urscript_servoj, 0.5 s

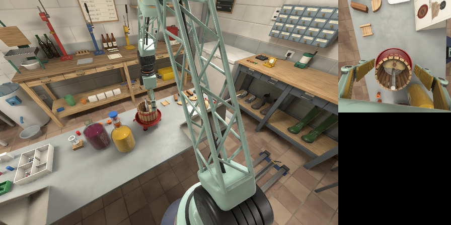R joints 7 37 109 -1 35 99, 751 -91 979, -1 0 -100, -97 26 0, 146. Torso joints 155. Camera 51 169 1588, 62 -36 -70, -50 -86 0
servoj([0.1230, 0.6382, 1.8974, -0.0094, 0.6109, 1.7205])
rq_move(44)
set_torso([0.155])

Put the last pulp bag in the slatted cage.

servoj([0.1833, 0.6307, 1.8966, -0.0144, 0.6188, 1.6091])
